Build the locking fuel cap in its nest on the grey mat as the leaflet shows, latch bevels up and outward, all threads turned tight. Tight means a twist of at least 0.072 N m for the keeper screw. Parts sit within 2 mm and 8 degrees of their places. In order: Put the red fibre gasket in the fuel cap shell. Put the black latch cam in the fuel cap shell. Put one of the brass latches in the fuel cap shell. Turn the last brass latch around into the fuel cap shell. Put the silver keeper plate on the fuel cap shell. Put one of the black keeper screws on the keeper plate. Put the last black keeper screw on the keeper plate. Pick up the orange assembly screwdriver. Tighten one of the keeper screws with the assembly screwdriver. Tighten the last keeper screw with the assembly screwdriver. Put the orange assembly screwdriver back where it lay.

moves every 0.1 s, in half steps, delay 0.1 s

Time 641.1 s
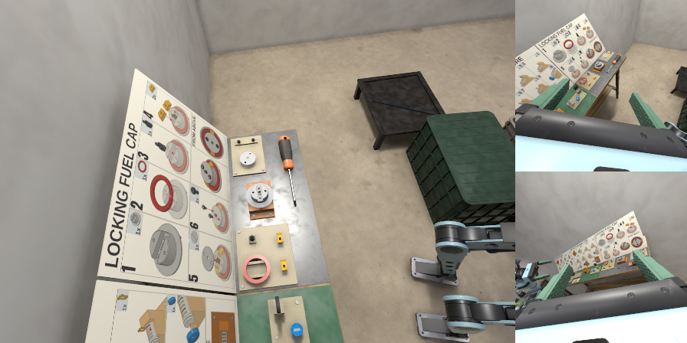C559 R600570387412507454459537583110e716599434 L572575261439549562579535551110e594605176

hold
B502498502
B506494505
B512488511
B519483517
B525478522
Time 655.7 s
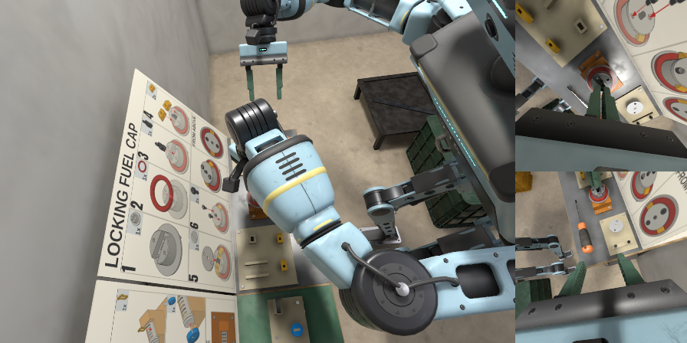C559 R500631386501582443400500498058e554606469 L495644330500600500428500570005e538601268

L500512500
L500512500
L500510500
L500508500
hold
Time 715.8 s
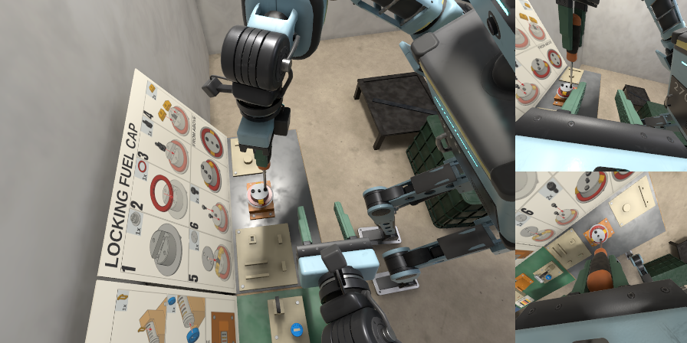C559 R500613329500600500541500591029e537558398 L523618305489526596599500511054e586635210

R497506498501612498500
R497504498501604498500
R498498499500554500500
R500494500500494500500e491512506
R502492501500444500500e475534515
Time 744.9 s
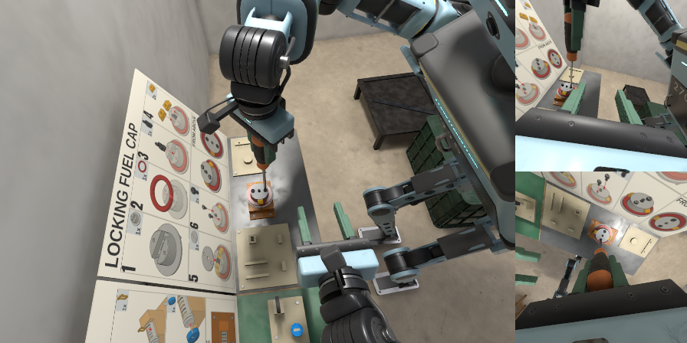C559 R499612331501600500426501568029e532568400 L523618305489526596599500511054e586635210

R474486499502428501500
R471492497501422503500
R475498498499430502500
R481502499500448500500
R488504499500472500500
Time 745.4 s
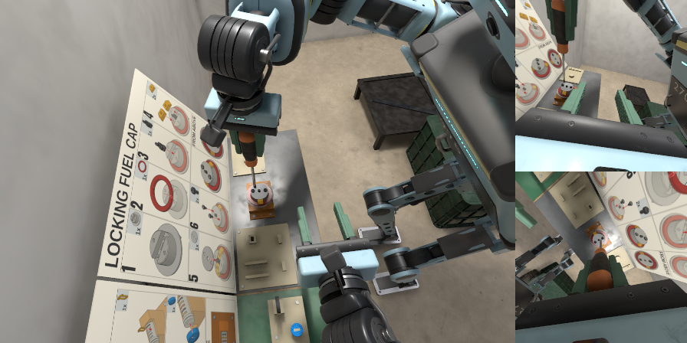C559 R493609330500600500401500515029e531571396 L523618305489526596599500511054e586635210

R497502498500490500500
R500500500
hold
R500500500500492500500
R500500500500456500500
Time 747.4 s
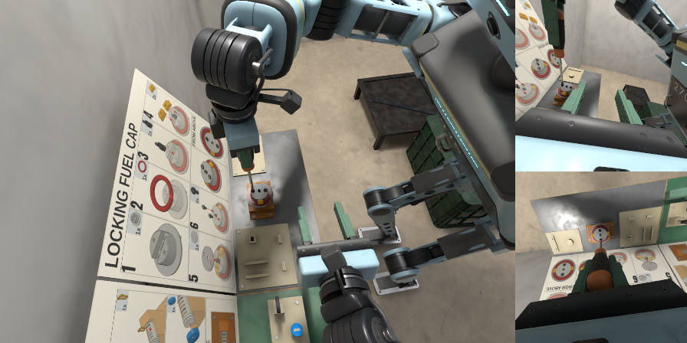C559 R491612329499600500512500401029e528578394 L523618305489526596599500511054e586635210

R502506504500612500500
R503506502500610500500
R502504501498612499500
R502504501498612499500
R503504502498612499500
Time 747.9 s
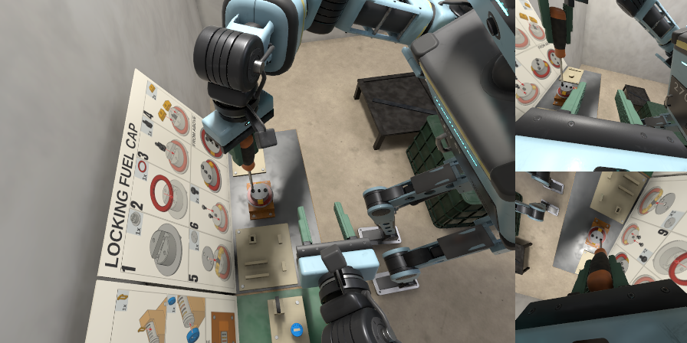C559 R491612330500600500415500447029e529574395 L523618305489526596599500511054e586635210

R504504501498610499500
R504504498500612500500e508484503
R504504498500612500500
R504504498500612500500
R502504497498612499500
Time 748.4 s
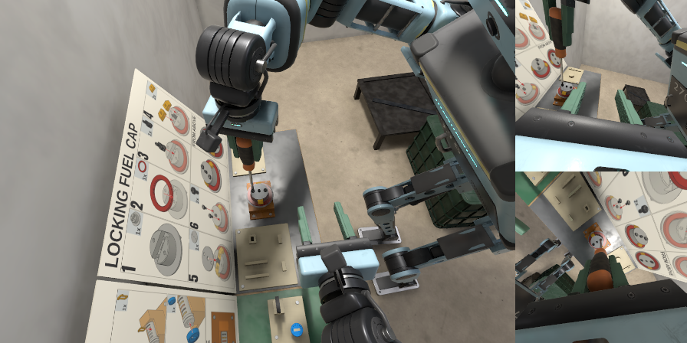C559 R492612330500600500406500535029e530571396 L523618305489526596599500511054e585635210

R502504497498612499500
R502504497500612500500
R502504494500612500500e509482494
R501504496500612500500
R501504496500612500500
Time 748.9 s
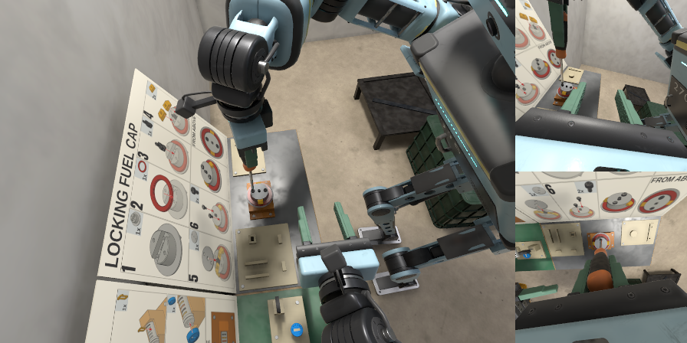C559 R493613329500600500492500600029e533567395 L523618305489526596599500511054e586635210

R498504496500610500500
R498504496498610499500
R498504496498610499500
R498504496500612500500
R498504496500602500500e511484488
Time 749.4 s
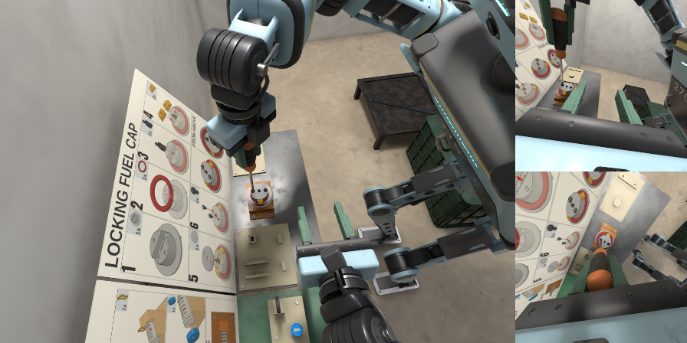C559 R493613328500600500581500559029e535564393 L523618305489526596599500511054e586635210

R498498499500552500500
R500492500498496499500
R502490501500444500500
R503494502500410500500
R503500502500396500500
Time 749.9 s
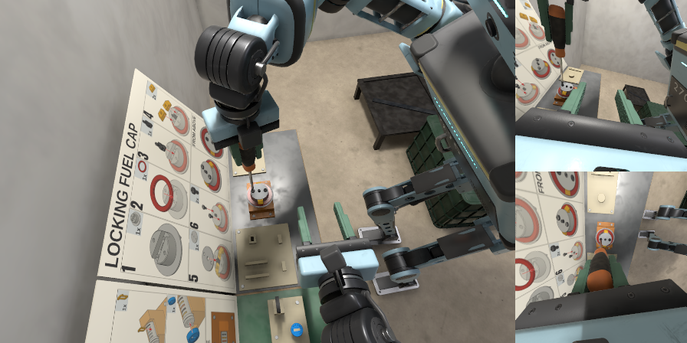C559 R493611328500600500588500547029e535563393 L523618305489526596599500511054e585635210

R502500504500394500500
R501500506502394501500
R501500503502392501500e496510507
R501500503500392500500
R499498504500394500500
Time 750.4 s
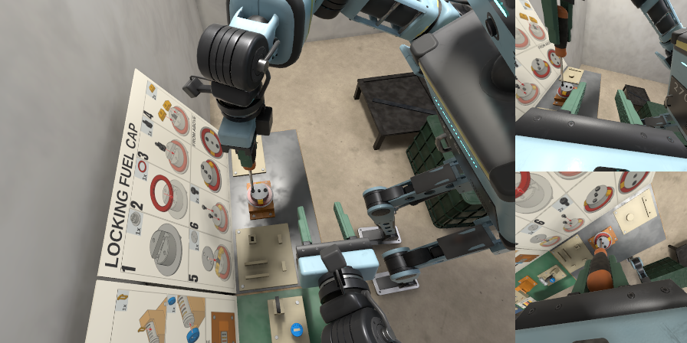C559 R493611329500600500509500600029e533567395 L523618305489526596599500511054e585635210

R498500503500394500500
R498500503500394500500
R498500503500392500500
R498500503502394501500
R496500502502394501500e498506499
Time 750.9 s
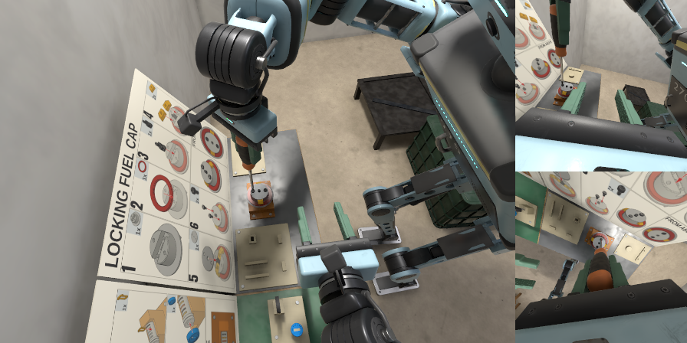C559 R493611330500600500415500553029e530571396 L523618305489526596599500511054e586635210

R496500499500394500500
R496500499500394500500
R497500501500394500500
R497500498500394500500
R497500498500392500500
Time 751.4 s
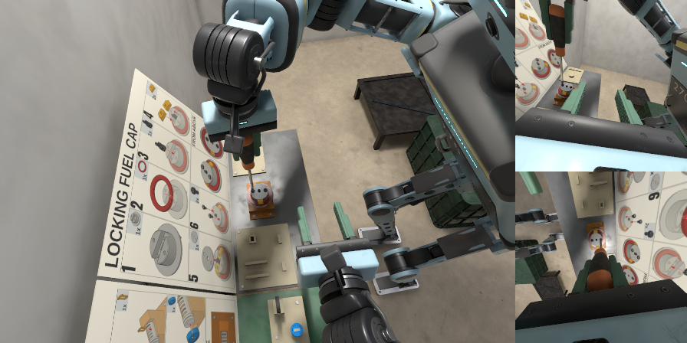C559 R492611330500600500405500468029e530574396 L523618305489526596599500511054e585635210

R497500498500394500500
R497500498500394500500
R498500496502394501500
R501500496502398501500
R501498498500436500500
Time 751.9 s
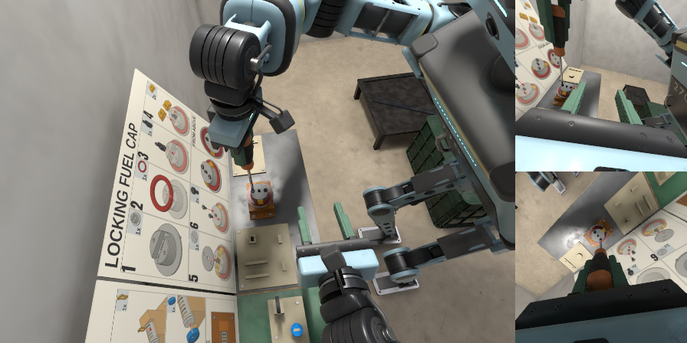C559 R491611329500600500476500403029e529577394 L523618305489526596599500511054e585635210

hold
R500500500500498500500
hold
hold
hold
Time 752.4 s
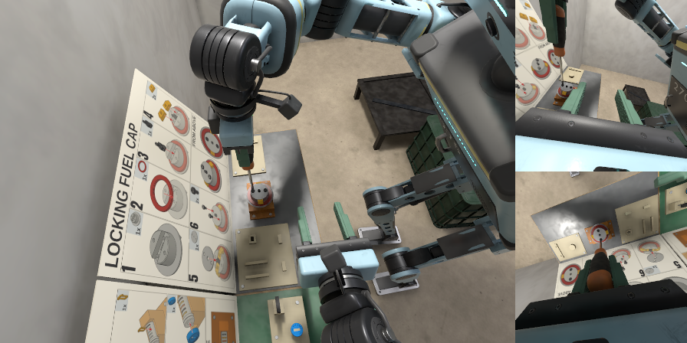C559 R491611329500600500504500400029e529577394 L523618305489526596599500511054e585635210

R501500498500454500500e501496498
R501500496500418500500
R499506497500440500500
R500512500500478500500
hold
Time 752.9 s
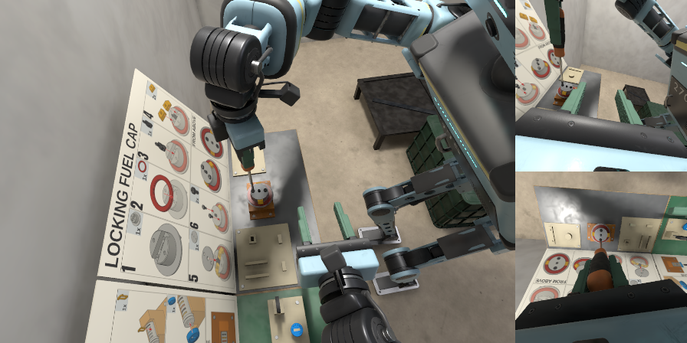C559 R491612328500600500542500409029e528578393 L523618305489526596599500511054e585635210

hold
hold
R499506502501546498500
R501506503500592500500
R501506503500608500500
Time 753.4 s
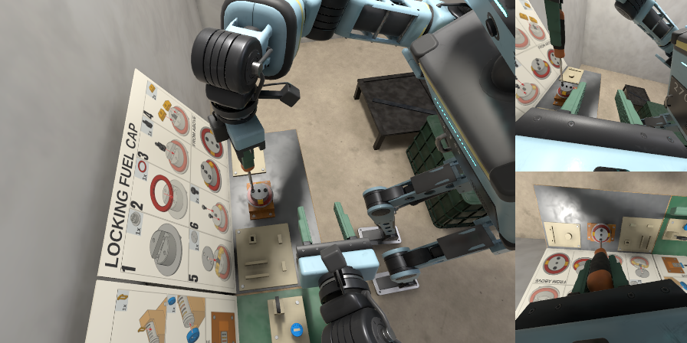C559 R491612329500600500531500405029e528578394 L523618305489526596599500511054e585635210

R501506503498612499500
R501506503498612499500
R502506504498610499500e502490508
R502504504498612499500
R503504502498612499500
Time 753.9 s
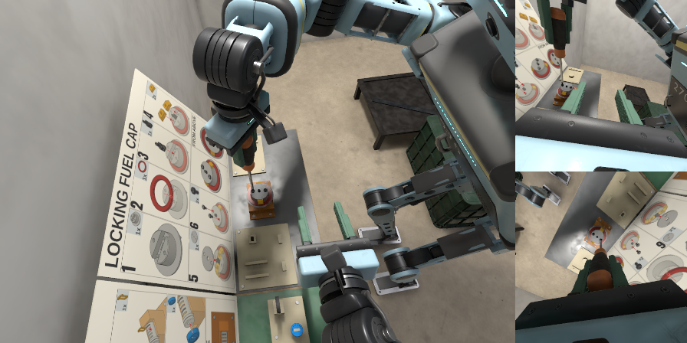C559 R491613330499600500428500430029e529575396 L523618305489526596599500511054e585635210

R503504499498610499500
R503504499498612499500
R504504498500612500500
R504504498500612500500e506484502
R504504498498612499500
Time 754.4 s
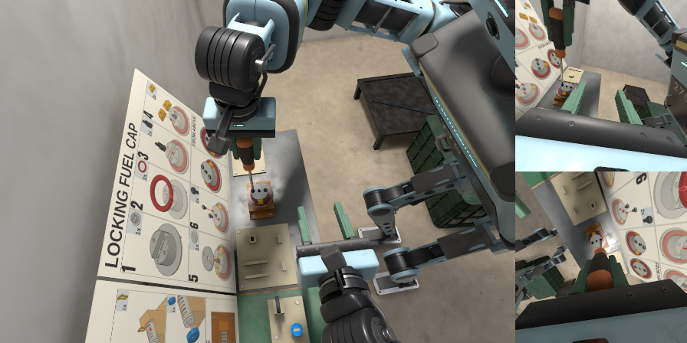C559 R492613330500600500401500515029e530573396 L523618305489526596599500511054e585635210

R504504498498610499500
R502504497500610500500
R502504494500606500500
R501504496500580500500
R501504498500554500500
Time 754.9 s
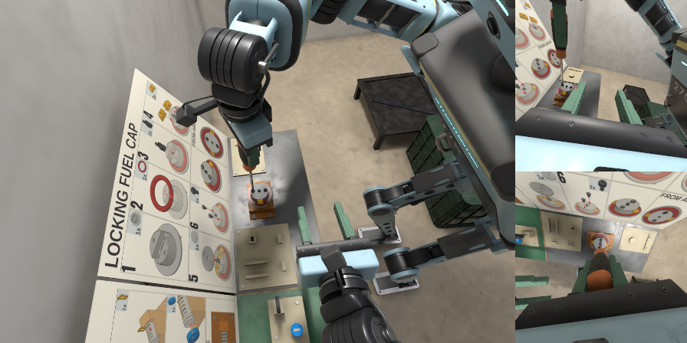C559 R493613329500600500467500595029e532569395 L523618305489526596599500511054e586635210

R500504500498540499500
R498504499498538499500e504492501
R499504497500538500500
R499504497500542500500
R499504497500566500500
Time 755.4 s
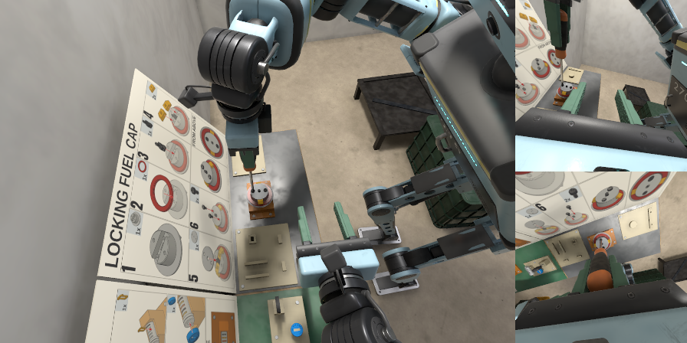C559 R493613329500600500501500600029e532567395 L523618305489526596599500511054e586635210

R498504496498594499500
R498504496498608499500
R498504496500610500500
R498504496500610500500
R497502498500600500500e509484490
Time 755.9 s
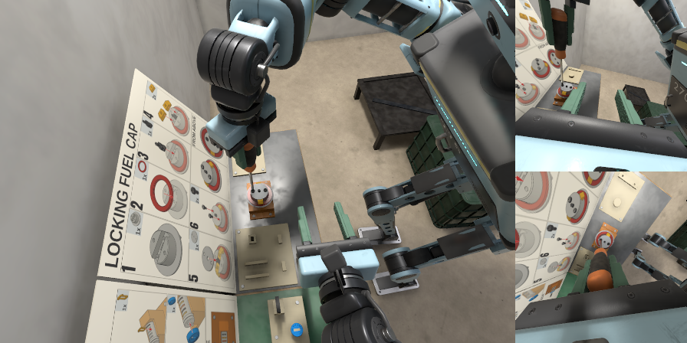C559 R493613328500600500575500567029e534565394 L523618305489526596599500511054e586635210

R498498499498552499500
R500492500498494499500
R502490501500442500500
R503494502500410500500
R503500502500396500500
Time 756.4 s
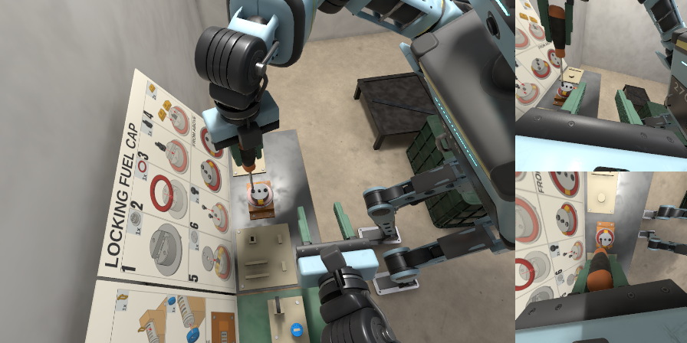C559 R493611328500600500583500555029e534564394 L523618305489526596599500511054e586635210

R502500504502394501500
R502500504502394501500
R501500503500398500500
R499500504500424500500
R499500502500450500500
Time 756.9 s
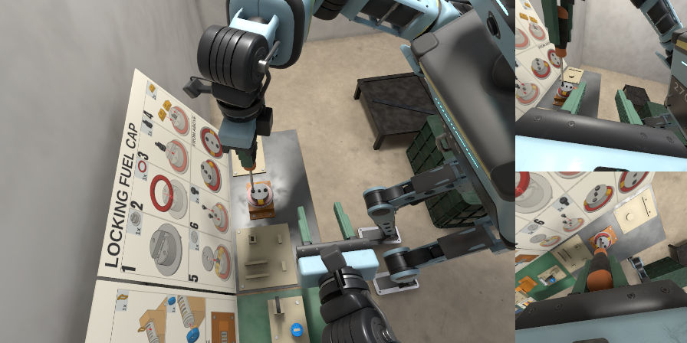C559 R493612329500600500511500599029e532567395 L523618305489526596599500511054e586635210

R499498502500462500500e502498501
R500498500500464500500
R499498502500466500500
R499500502500466500500
R499500502500466500500
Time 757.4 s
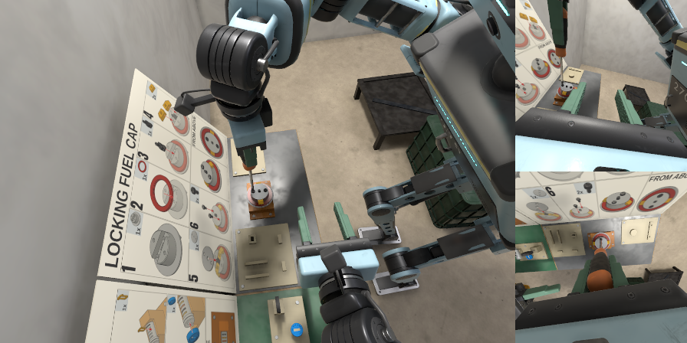C559 R493611329500600500468500595029e532569395 L523618305489526596599500511054e586635210

R502500501500464500500
R502500501500464500500
R499500502500466500500
R499500502500466500500
R499500502500460500500
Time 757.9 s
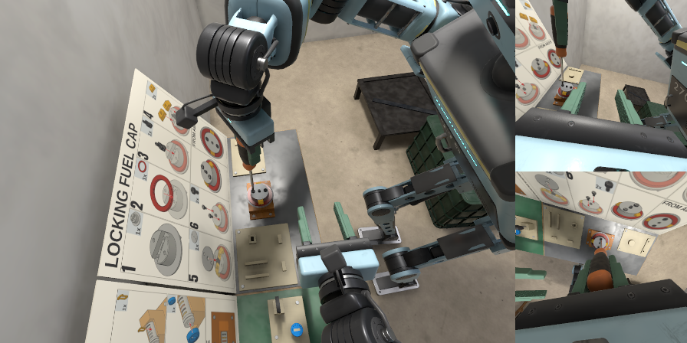C559 R493612330500600500441500581029e531570396 L523618305489526596599500511054e586635210

R499500502500434500500
R497500501499410502500
R496500502499398502500
R496500502502394501500
R496500499502392501500
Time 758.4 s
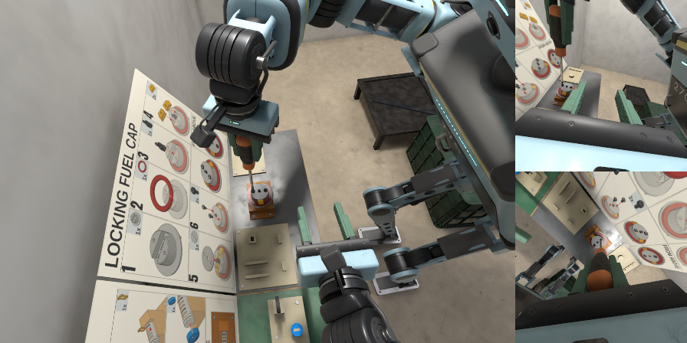C559 R492612330500600499401500517029e530573396 L523618305489526596599500511054e586635210

R497500498500392500500
R497500498500394500500e499504494
R497500498502394501500
R497498498502394501500
R498498496500394500500
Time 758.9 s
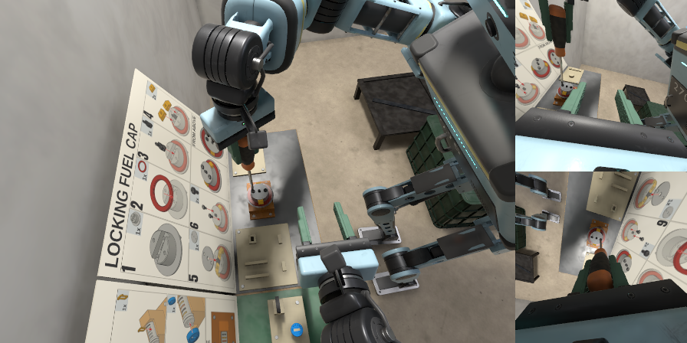C559 R491612330499600500433500426029e529575395 L523618305489526596599500511054e585635210

R499500497500392500500
R499502497500392500500
R501500496502392501500
R501500496502402501500
R502506497501438498500
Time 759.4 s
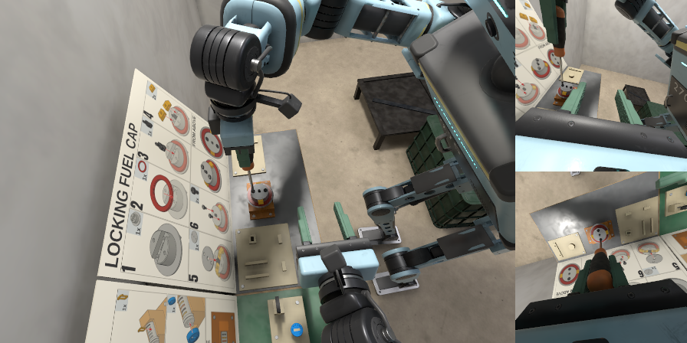C559 R491612329499600500526500403029e528578393 L523618305489526596599500511054e585635210

R500512500
R500510500500496500500
hold
hold
hold
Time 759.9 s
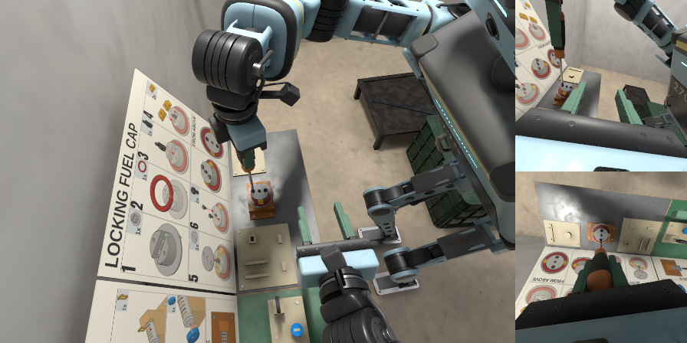C559 R491613328500600500543500410029e528579394 L523618305489526596599500511054e585635210

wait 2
R499506502500546500500
R498506503500592500500e502490504
R499506504500610500500
R499506504498610499500
R499506504498612499500
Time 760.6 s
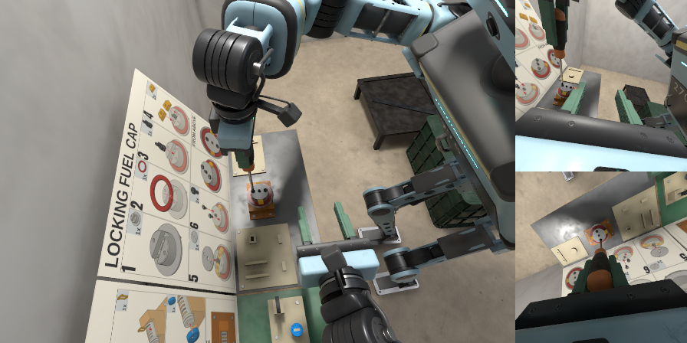C559 R491613329499600500472500404029e529577395 L523618305489526596599500511054e585635210

R501506503499612497500
R503504502500612500500
R503504502500612500500
R503504502498614499500
R503504502498612499500e504486508
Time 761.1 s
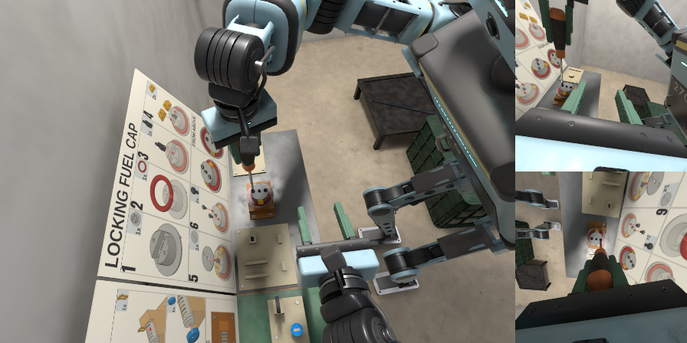C559 R492613330500600500406500465029e529575396 L523618305489526596599500511054e585635210

R503504499500610500500
R504504498500612500500
R504504498500610500500
R502504497500610500500
R502504497500610500500
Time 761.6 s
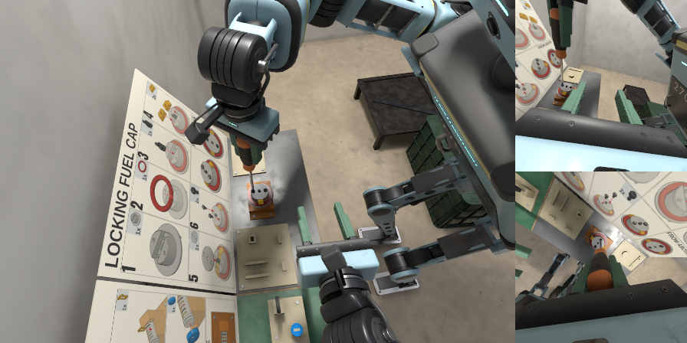C559 R493613330500600500421500561029e530572397 L523618305489526596599500511054e586635210

R502504497500608500500e507484497
R499504497500582500500
R499504497500554500500
R498504499500540500500
R500504500500536500500
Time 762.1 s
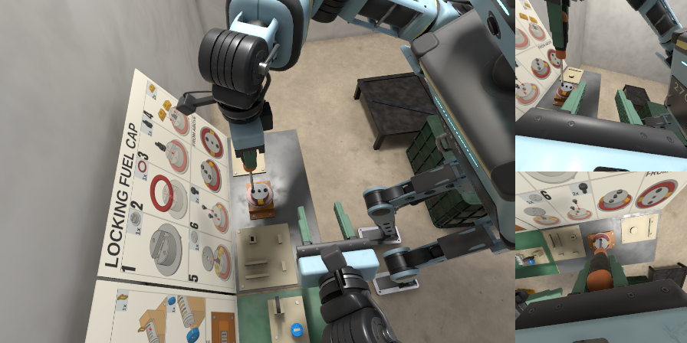C559 R493613329500600500484500599029e532569396 L523618305489526596599500511054e586635210

R498504499500536500500
R499504497500538500500
R498504499500538500500
R498504499500536500500
R498504499500536500500
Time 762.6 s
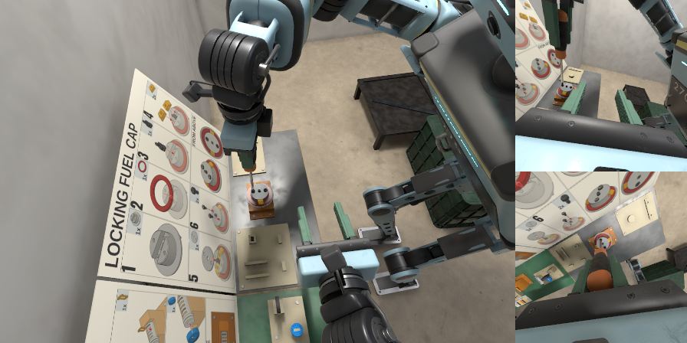C559 R493613329500600500518500598029e532568395 L523618305489526596599500511054e586635210

R498504499500538500500
R498504499500538500500
R498504499500542500500
R498504499500566500500e508488496
R497504498500594500500
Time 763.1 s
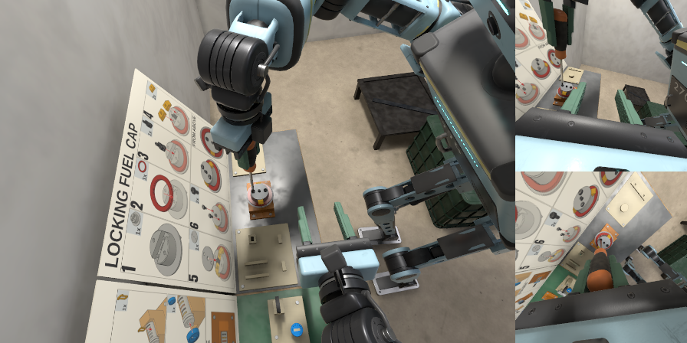C559 R493613328500600500561500579029e533566394 L523618305489526596599500511054e586635210

R498504496500606500500
R497502498500600500500
R498498499500552500500
R500492500500494500500
R502490501500442500500
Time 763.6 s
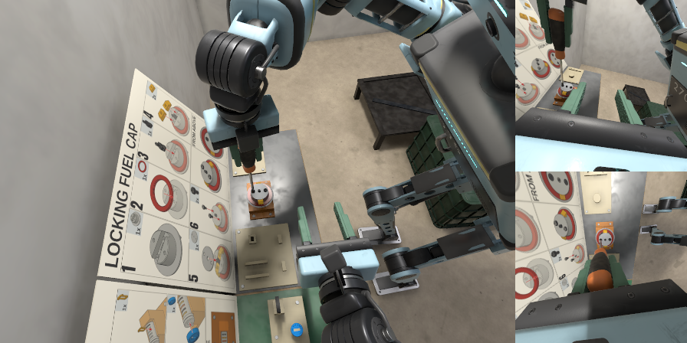C559 R492613328500600500595500531029e535564393 L523618305489526596599500511054e585635210

R503494502500410500500
R502500504500396500500
R502500504500394500500
R501500503500394500500e494510506
R501498503502398501500
